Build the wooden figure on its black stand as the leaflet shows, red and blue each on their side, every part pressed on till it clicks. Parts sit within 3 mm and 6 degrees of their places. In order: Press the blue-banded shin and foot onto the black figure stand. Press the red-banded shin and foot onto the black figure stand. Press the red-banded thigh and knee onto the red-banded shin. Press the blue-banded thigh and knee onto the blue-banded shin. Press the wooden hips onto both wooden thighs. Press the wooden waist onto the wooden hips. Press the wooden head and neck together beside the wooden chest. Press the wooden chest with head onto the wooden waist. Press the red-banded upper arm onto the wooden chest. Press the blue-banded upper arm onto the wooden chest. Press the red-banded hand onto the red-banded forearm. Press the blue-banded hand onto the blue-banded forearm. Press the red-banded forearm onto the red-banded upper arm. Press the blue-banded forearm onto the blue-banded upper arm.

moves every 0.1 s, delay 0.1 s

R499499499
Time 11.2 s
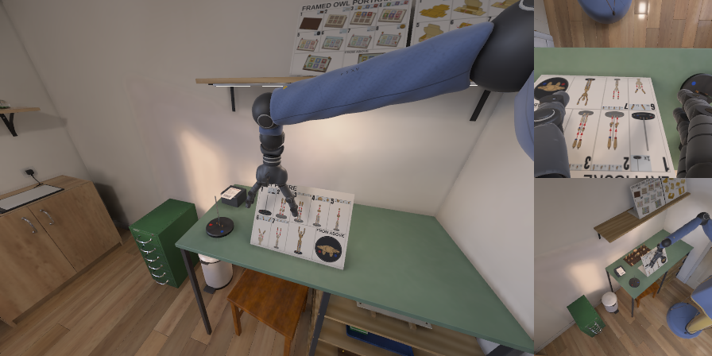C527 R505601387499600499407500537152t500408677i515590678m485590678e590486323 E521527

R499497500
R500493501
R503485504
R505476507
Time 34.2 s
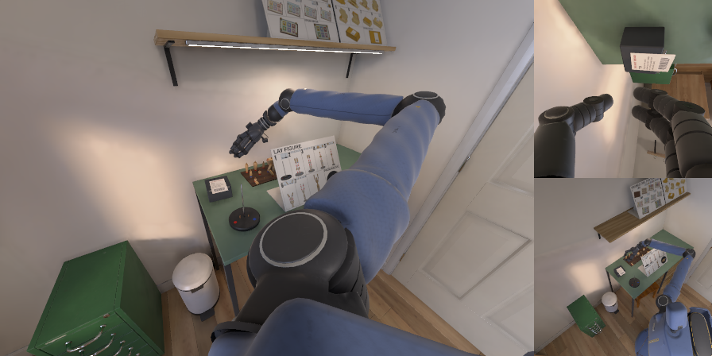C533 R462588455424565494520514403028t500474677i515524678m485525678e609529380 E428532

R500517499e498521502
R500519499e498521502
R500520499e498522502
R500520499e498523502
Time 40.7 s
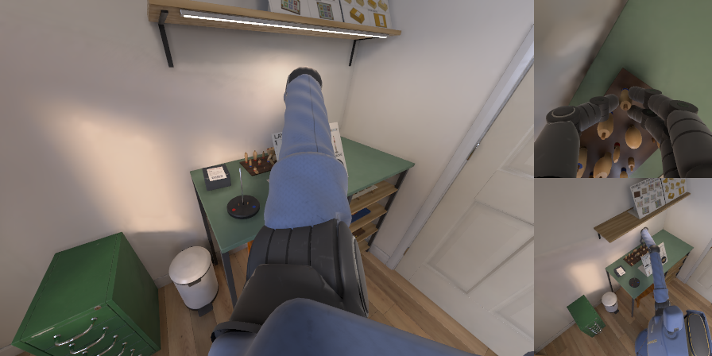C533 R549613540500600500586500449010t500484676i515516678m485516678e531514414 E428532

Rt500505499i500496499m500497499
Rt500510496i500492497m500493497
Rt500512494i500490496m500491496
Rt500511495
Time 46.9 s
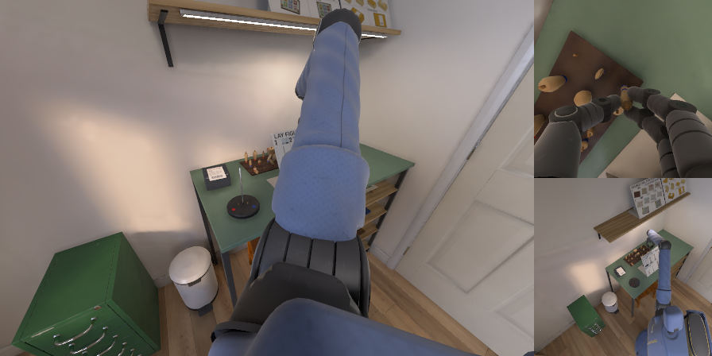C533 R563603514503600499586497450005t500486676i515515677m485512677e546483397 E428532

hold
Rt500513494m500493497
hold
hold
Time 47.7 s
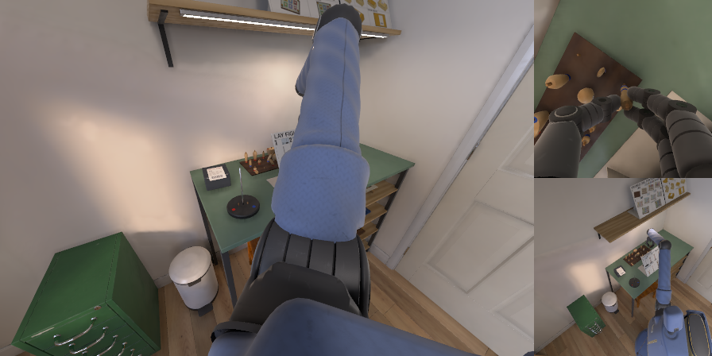C533 R562598513503600499586497449005t500486676i515515678m485512677e545481395 E428532

R483463490
R473467484500501500500
R462476478500502500500
R453485474500503500500e493485490
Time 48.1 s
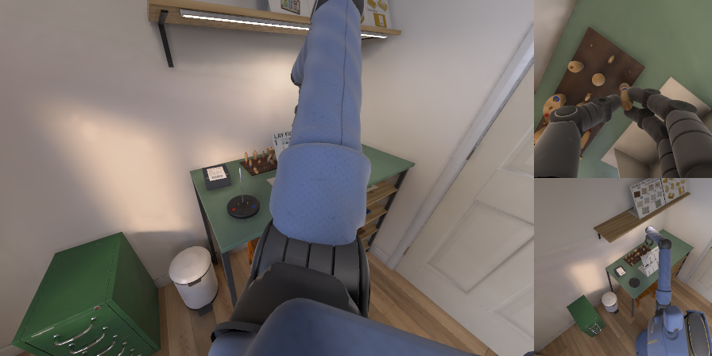C533 R554586509504600500585497448005t500486676i515515678m485512677e542473391 E428532

R448495472
R446500471499502501500
R446502471499503501500
R445502470500503501500
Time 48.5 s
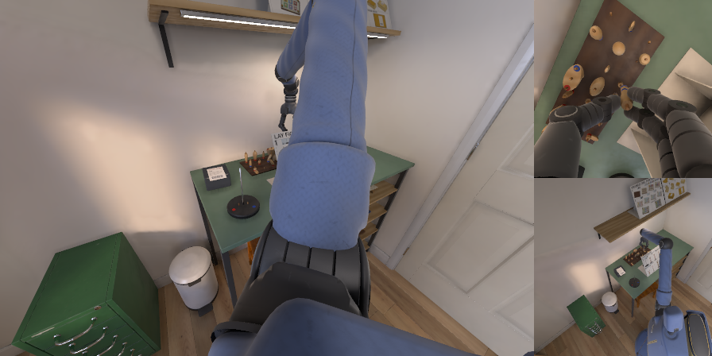C533 R532584498504600499584497445005t500486676i515515678m485512677e540464384 E428532

R445502469500503500500
R446502467499503500500
R448502465499503501500t500511495
R450502463500503501500
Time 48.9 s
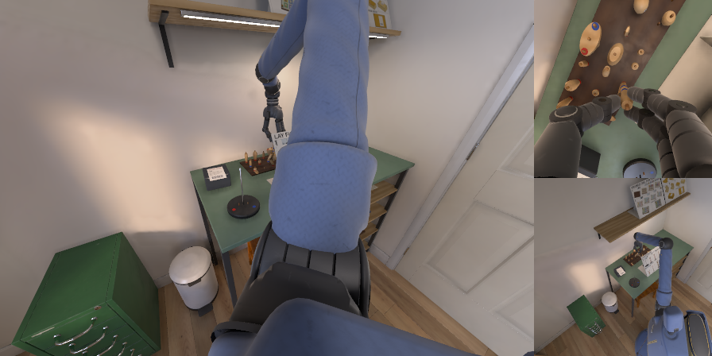C533 R508586486504600499581496442005t500486676i515515678m485512677e537459380 E428532

R454502459500503501500e506500499
R457503455499503501500e516507504
R462504450499503501500e527515508
R468504446499504501500e527514506
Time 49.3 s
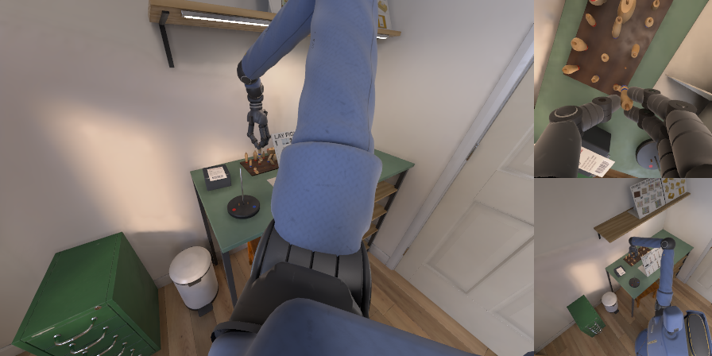C533 R487589466504600500578497438005t500486676i515515678m485512677e544459377 E428532

R475503443499504500500e523507499
R483503440499504500500e519502495
R491504437499504500500e522500491
R499504437499503500500
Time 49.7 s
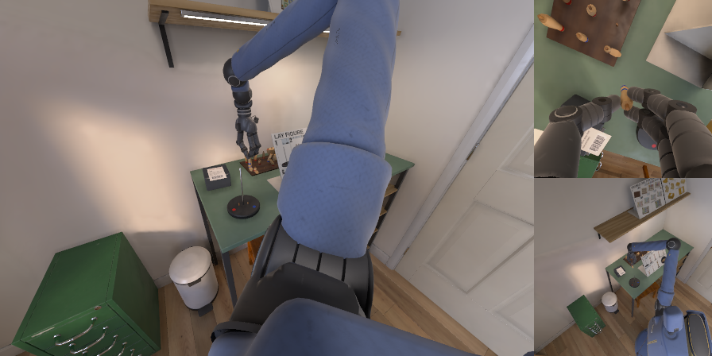C533 R479591445504600500575497434005t500486676i515515678m485512677e551459375 E428532

R504503437499503500500
R507504437499504501500
R508506439499504501500
R508508441498503500500
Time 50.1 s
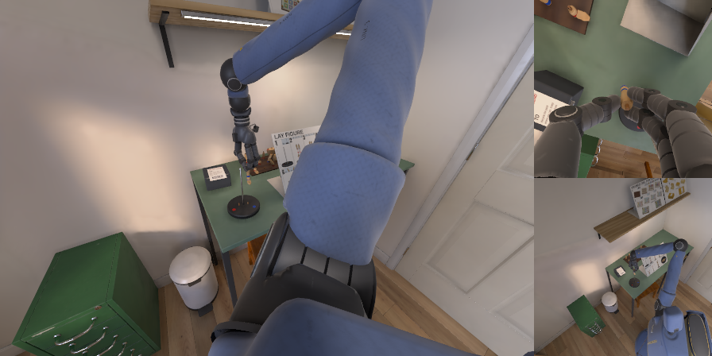C533 R480593419504600500571498430005t500486676i515515678m485512677e563458368 E428532

R506511451498503500500e523518506
R504514462e527534520
R503515477499501500500e521536524
R502512489e510527519
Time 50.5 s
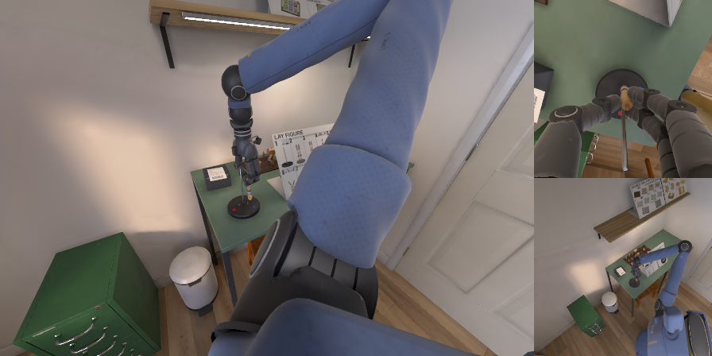C533 R482599400503600500569497427005t500486676i515515678m485512677e576468371 E428532

R500505495e503514511
hold
hold
hold
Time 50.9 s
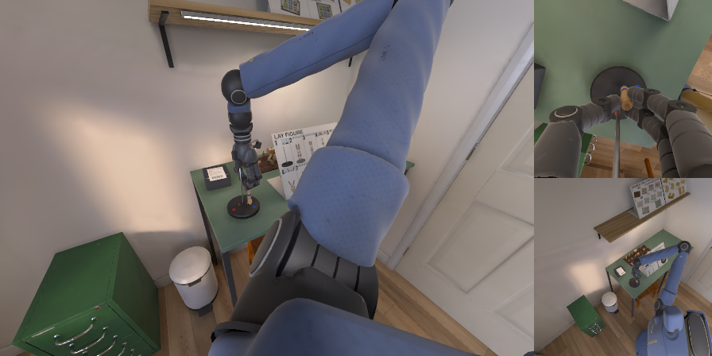C533 R482600399504600499569497427005t500486676i515515678m485512677e577471373 E428532

hold
hold
R501499499
R501499499
hold
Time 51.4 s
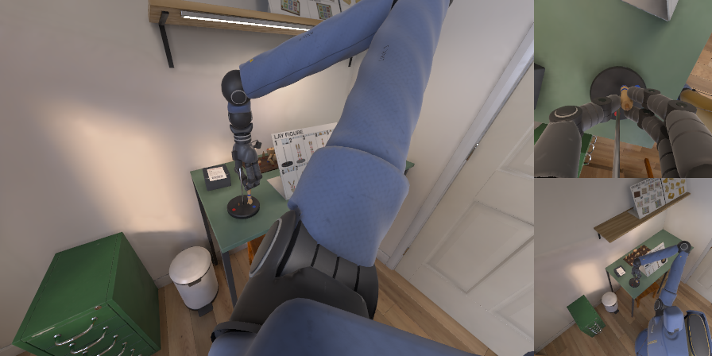C533 R482601399504600499569497427005t500486676i515515678m485512677e577471373 E428532

hold
R498500498
R497501496500501500500
R496501495
R496500495
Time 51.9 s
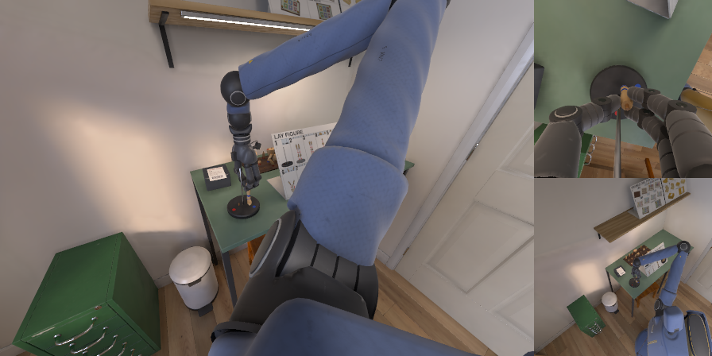C533 R481601398504600499568496427005t500486676i515515678m485512677e576472374 E428532

hold
hold
R500498499499500500500
hold
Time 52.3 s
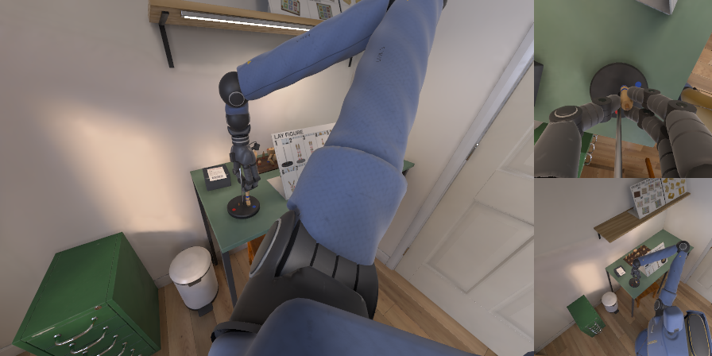C533 R480602398504600499568496427005t500486676i515515678m485512677e575472374 E428532

R500499499500500500500
hold
R501500498
R500501498501499500500
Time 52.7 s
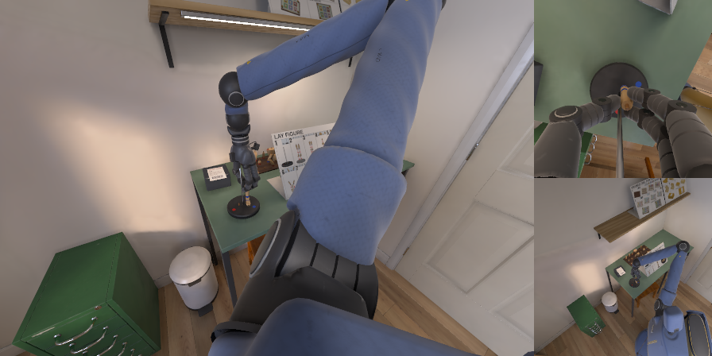C533 R480602398504600498568496427005t500486676i515515678m485512677e575472375 E428532

R500502498
R500503498
R501504499
R500504499
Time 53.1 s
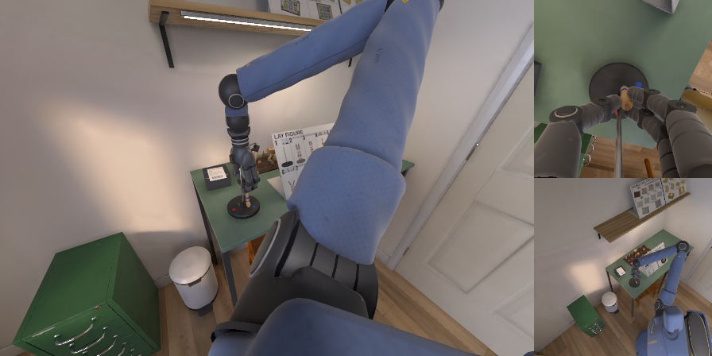C533 R480604398504600499569496427005t500486676i515515678m485512677e575473376 E428532

R500502499
hold
hold
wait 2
R501502498
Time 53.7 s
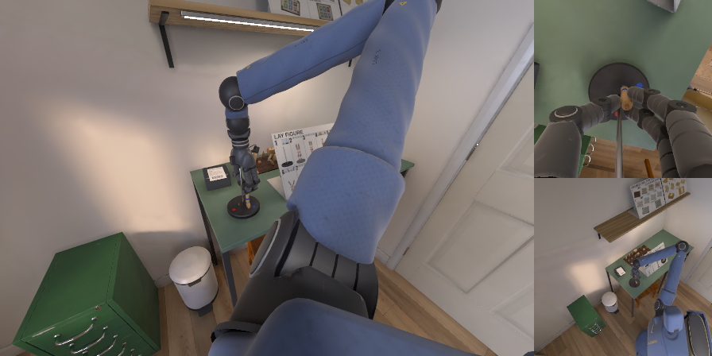C533 R480605398504600499569496427005t500486676i515515678m485512677e575473376 E428532

R501504498
R500505499
R500506499t500512495i500486494m500493497
R501507499i500485494
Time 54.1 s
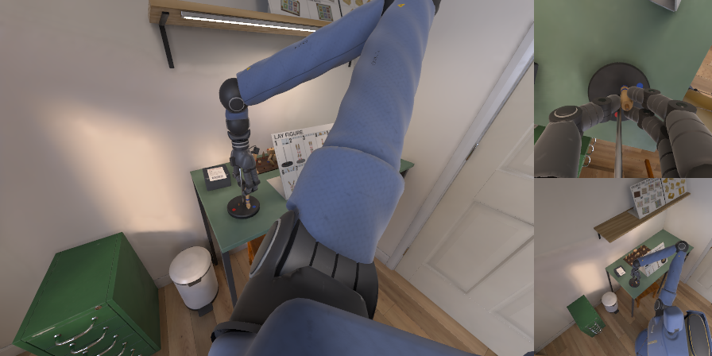C533 R480606398504600499569496427005t500486675i515515677m485512677e574474377 E428532

R501507499t500514494m500492497
Rt500516493i500486496m500489496
Rt500517492i500486495m500489495
R501506499i500485495
hold
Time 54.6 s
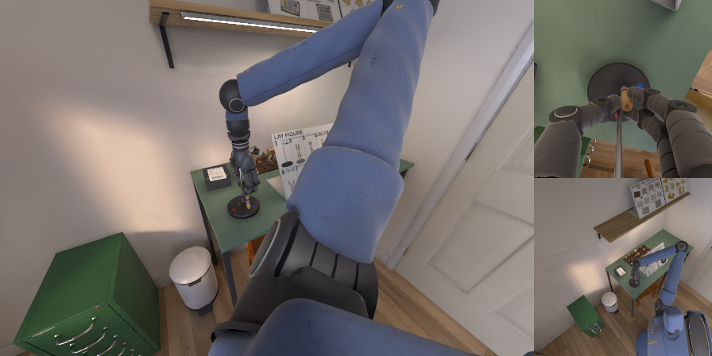C533 R480606398504600499569496427004t500487675i515515677m485511676e574474378 E428532

Rt500517492m500488495
R501503499t500518492i500483494m500487495
R501501499
R501498499
R501496498
R500496498
Rt500517492i500484494m500488495
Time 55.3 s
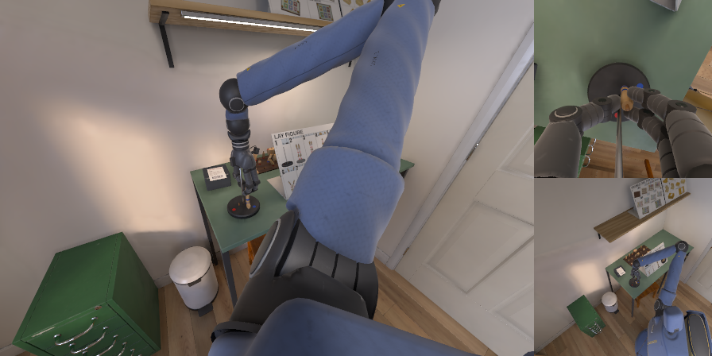C533 R480606398504600499569496427004t500487675i515515678m485512677e575474377 E428532

R501496499t500516492i500485494m500489495
Rt500515494i500486495m500490496
Rt500511495i500490496m500493497
R500498499t500504499i500496499m500497499
R500500499t500499500i500501500m500501500
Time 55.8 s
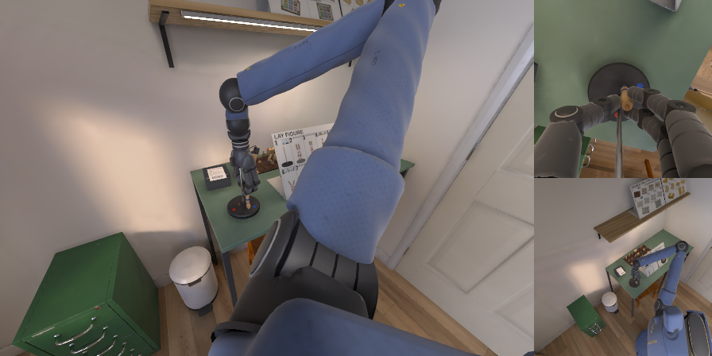C533 R480606398504600499569496427005t500486676i515515678m485512677e575474377 E428532

Rt500498500i500502500m500502500
R501500499t500497500i500503500m500503500
Rt500496500i500504500m500504500
R501499499t500490500i500508499m500511500
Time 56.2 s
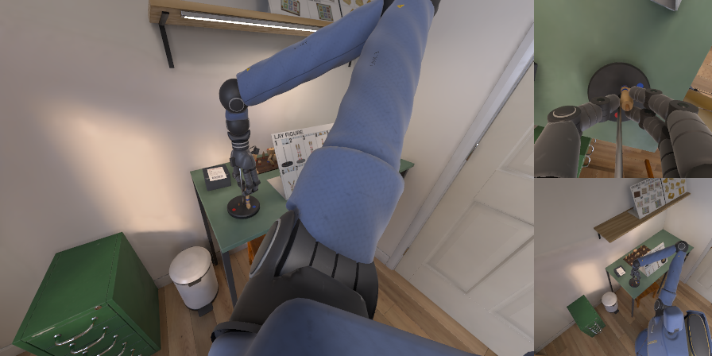C533 R480606398504600499569496427011t500483676i515519678m485515677e575474377 E428532

R501494498m500512500
R501487498i500504500m500512501
R500475498500501500500m500504501
R500464499500503500500t500499501m500500501
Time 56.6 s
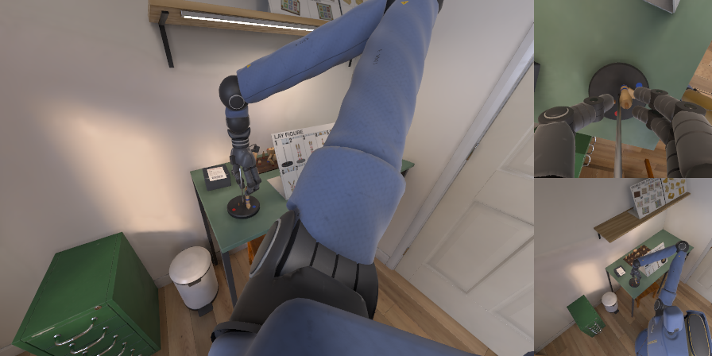C533 R480601398504600499568496427029t500474676i515525678m485527678e575472374 E428532

R501453500501506500500m500497500
R501447501501510500500m500498500e509488481
R502449502501516499500e506489484
R502457504502522499500e502489486
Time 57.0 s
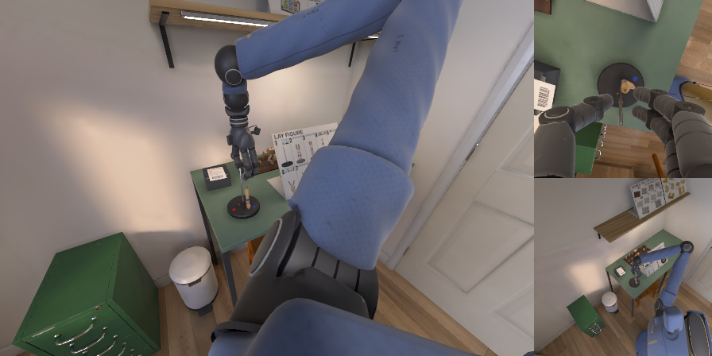C533 R480584399504600500560498420029t500474677i515525678m485525678e578466367 E428532

R501468506503528499500e499490489
R501476507503533500500e498493493
R502483508504536500500
R502487508504537500500
